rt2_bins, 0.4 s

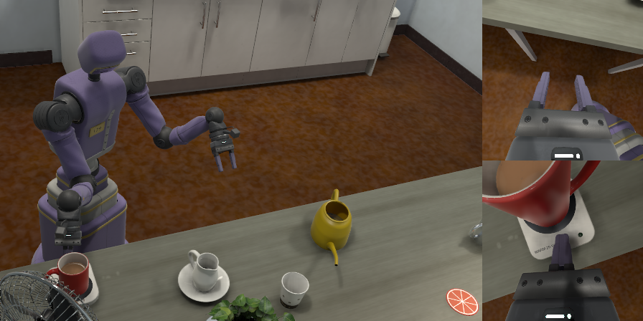R 383 -390 36, 48 -48 -74, -71 -71 0, 0. L 479 215 101, 67 -33 -67, -44 -90 0, 41. Camera 1252 -1083 1334, -38 68 -62, 80 58 15

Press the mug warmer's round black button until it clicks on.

0 128 129 136 128 129 128 105 128 128 128 128 128 128 102
